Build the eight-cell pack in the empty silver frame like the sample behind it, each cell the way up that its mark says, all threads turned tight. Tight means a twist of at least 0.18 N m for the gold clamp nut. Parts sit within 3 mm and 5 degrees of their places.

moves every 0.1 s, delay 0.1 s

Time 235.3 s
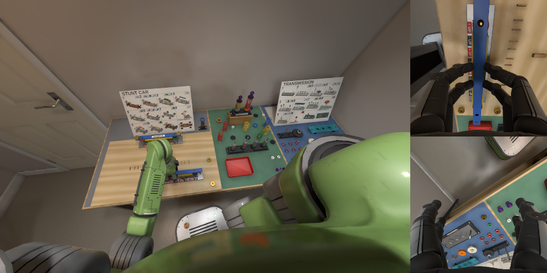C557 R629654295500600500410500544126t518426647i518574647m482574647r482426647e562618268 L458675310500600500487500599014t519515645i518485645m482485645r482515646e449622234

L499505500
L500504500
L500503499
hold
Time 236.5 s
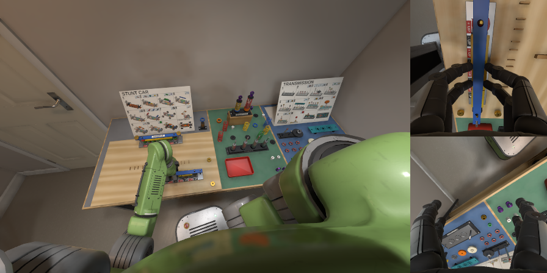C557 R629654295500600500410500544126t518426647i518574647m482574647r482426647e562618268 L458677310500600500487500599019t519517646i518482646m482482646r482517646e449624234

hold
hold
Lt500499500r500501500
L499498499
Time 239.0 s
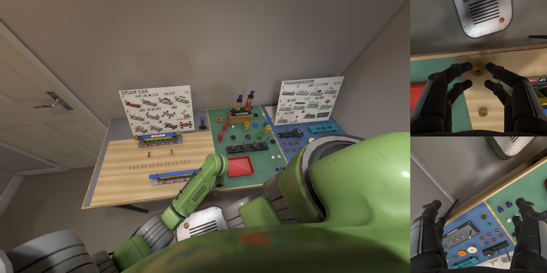C557 R629653295500600500410500544126t518426647i518574647m482574647r482426647e562617268 L510685301499600500400499500022t519519647i518481647m482481646r482519647e460634244

L500507500
L500510499
L500511499
L499508499
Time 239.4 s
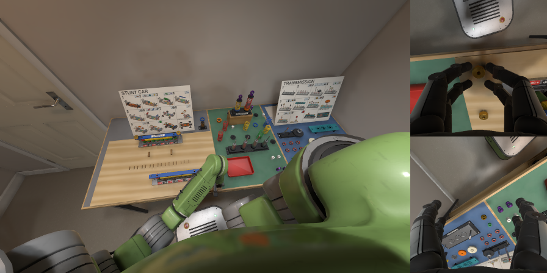C557 R629653295500600500410500544126t518426647i518574647m482574647r482426647e562617268 L511688301499600500400499500022t519519647i518481647m482481646r482519647e460635244

L499504500
L499502500
hold
hold
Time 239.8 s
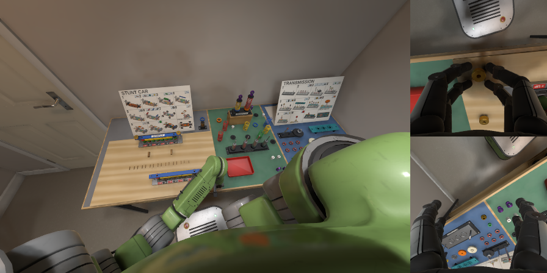C557 R629653295500600500410500544126t518426647i518574647m482574647r482426647e562617268 L510691301499600500400499500022t519519647i518481647m482481646r482519647e459636244

Lt500497500i500504500m500502501r500497500
Lt500495500i500506500m500504501r500494500
Lt500495500m500505500
Lt500495500i500506500m500506500r500494500
Lt500495500i500506500m500506500r500494500
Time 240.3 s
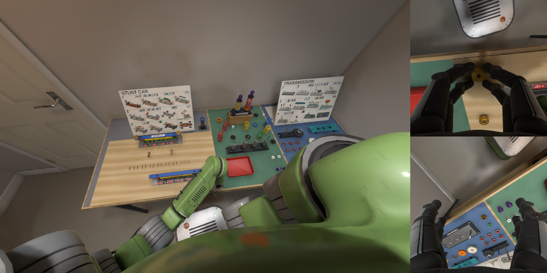C557 R629653295500600500410500544126t518426647i518574647m482574647r482426647e562617268 L510691301500600500400500500012t519514647i518486647m482484647r482514647e459636244

Lt500495500i500506500m500506500r500494500
Lt500495500i500506500m500506500r500494500
Lt500495500i500506500m500506500r500494500
Lt500495500m500506500
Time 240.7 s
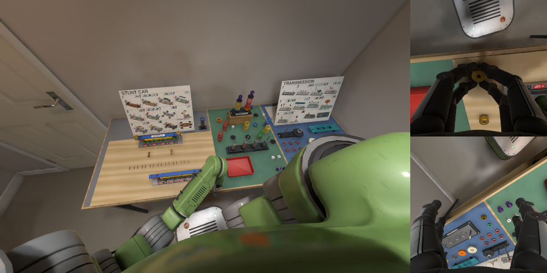C557 R629653295500600500410500544126t518426647i518574647m482574647r482426647e562617268 L510691301500600500400500500001t519509647i518492647m482491647r482508647e459636244

Lt500491496i500515493m500514493r500486493
Lt500480489i500529482m500528483r500471482
Lt500475485i500536475m500535476r500464476
L500500499t500475485i500536475m500535476r500464475
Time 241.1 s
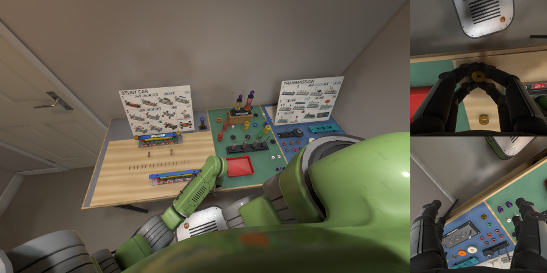C557 R629653295500600500410500544126t518426647i518574647m482574647r482426647e562617268 L510691301500600500400500500000t519505646i518495647m482495646r482505646e459636244

Li500536475
L499500499
hold
hold
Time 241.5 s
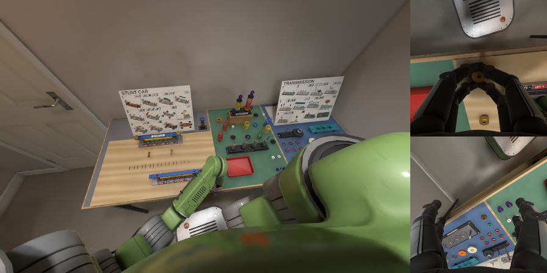C557 R629653295500600500410500544126t518426647i518574647m482574647r482426647e562617268 L510691301500600500400500500000t519503645i518496646m482495646r482504646e459636244

L494493500500496499500
L488485500500490499500t499478486
L477474501500482500500
L466464502500474501500
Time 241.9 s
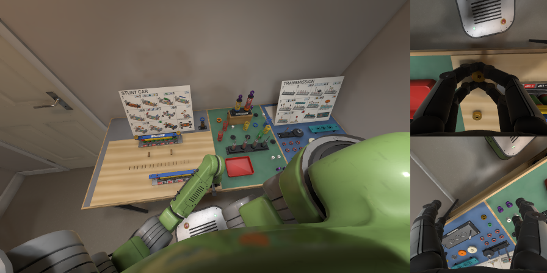C557 R629653295500600500410500544126t518426647i518574647m482574647r482426647e562617268 L507686301500600500401500490000t520503645i518496647m482495646r482504646e458636243

L456459502500465501500
L449461503500459500500
L446472503500457500500
L445483503499456501500
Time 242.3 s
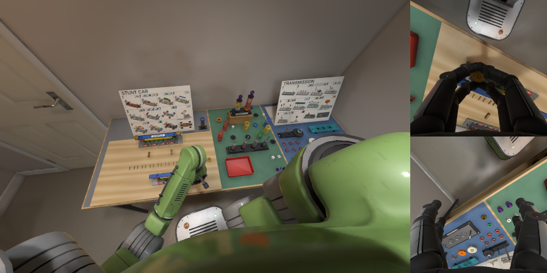C557 R629653295500600500410500544126t518426647i518574647m482574647r482426647e562617268 L487670303501600501420502440000t519502645i518496647m482495646r482504646e453632238

L444492504499456501500
L444498504499455501500
L444501503499455501500
L444501503500456502500i500536474
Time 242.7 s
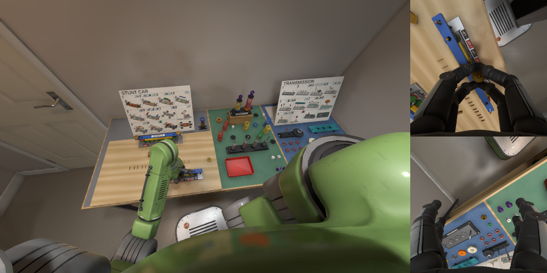C557 R629653295500600500410500544126t518426647i518574647m482574647r482426647e562617268 L463667304501600500475500403000t519501644i518495647m482495646r482504646e449631234

L444500503500456502500
L446500503500457501500
L452501503500462501500
L460502502499469501500
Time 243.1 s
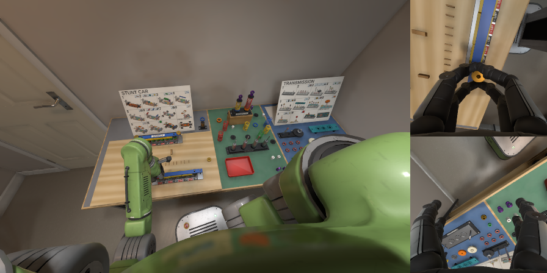C557 R629653295500600500410500544126t518426647i518574647m482574647r482426647e562617268 L440667306501600500538500408000t519501644i518493648m482495646r482504646e449633234

L472504501500478501500
L484506500500487501500
L492504500500494501500
hold
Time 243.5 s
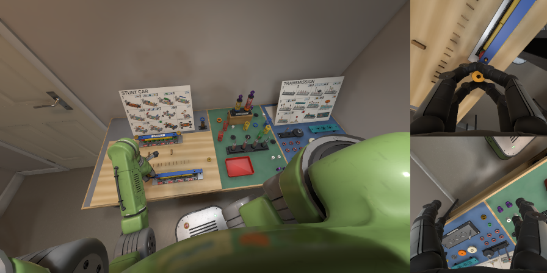C557 R629653295500600500410500544126t518426647i518574647m482574647r482426647e562617268 L430669307501600500563499422000t519501644i518493648m482495646r482504646e448634237

hold
hold
hold
L499501499
L499503499
